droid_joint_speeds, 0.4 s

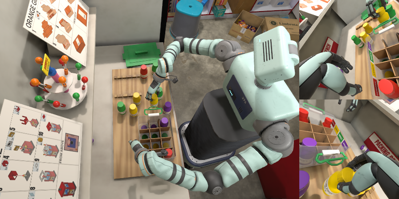R joints 39 53 -21 125 87 -96 62, 460 -172 154, -6 14 -99, 90 43 0, 31, tips 13 17 104, 18 60 105, 3 60 106. L joints 70 30 -21 71 103 -106 4, 610 100 213, 0 0 -100, -41 91 0, 40, tips 12 -13 105, 18 -65 106, 4 -66 105. Torso joints 237. Base. Camera 617 286 1109, -12 -42 -90, -97 25 1

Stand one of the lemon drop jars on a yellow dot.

[0.64, 0.19, -0.04, -0.02, 0.63, -0.30, 0.37, 0.81, 0.002, 0.009, -0.002, -0.001, -0.007, -0.001, 0.002, -0.004, -0.001, 0.00, 0.00, 0.00, 0.00, 0.01, 0.00, 0.00, 0.50, 0.000, 0.000, 0.000, 0.000, 0.000, 0.000, 0.000, 0.000, 0.000, -0.002, 0.000, 0.000, 0.000]
